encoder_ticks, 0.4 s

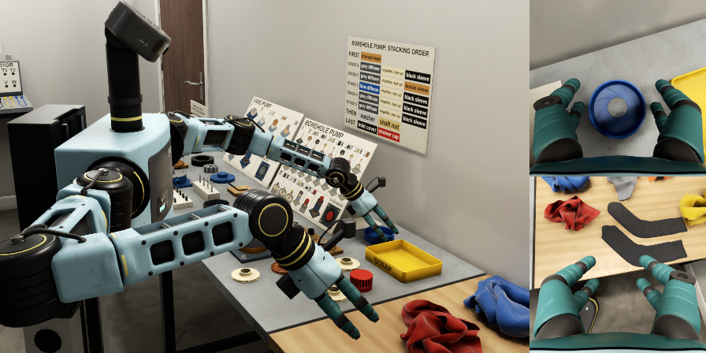R joints 84 96 -75 127 -93 57 -76, 476 -329 240, 60 22 -77, 34 -94 0, 56, tips 19 -36 131, 19 36 131, -19 36 131, -19 -36 131. L joints 71 62 -92 65 -107 32 -65, 644 499 42, 63 11 -77, 18 -98 0, 100, tips 19 58 131, 19 -58 132, -19 -58 131, -19 58 131. Torso joints 698. Base. Camera 391 -1140 708, -5 95 -30, 100 6 0
2999,3142,1193,3497,987,2698,1183,56,19,-36,131,19,36,131,-19,36,131,-19,-36,131,2860,2752,1006,2792,826,2410,1311,100,19,58,131,19,-58,132,-19,-58,131,-19,58,131,698,0,0,2048

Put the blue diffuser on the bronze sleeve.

2999,3142,1193,3497,987,2698,1183,57,19,-37,131,19,37,131,-19,37,131,-19,-36,131,2850,2743,1004,2779,824,2398,1315,100,19,58,132,19,-58,132,-19,-58,131,-19,58,131,698,0,0,2048
